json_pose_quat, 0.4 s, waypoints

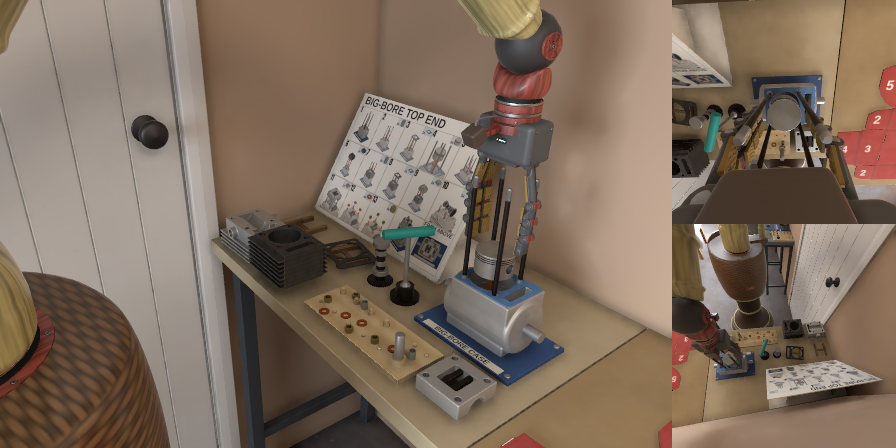R 687 -249 183, 1 1 -100, -29 -96 -1, 70. Base. Camera -58 -507 562, 71 54 -44, 61 -79 0
{"arm": {"position": [0.687, -0.249, 0.183], "rotation": [0.003, -0.989, 0.146, -0.003], "gripper": 0.070}, "base": [0.000, 0.000, 0.000]}

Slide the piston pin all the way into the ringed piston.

{"arm": {"position": [0.683, -0.247, 0.290], "rotation": [0.003, -0.990, 0.142, 0.003], "gripper": 0.030}}
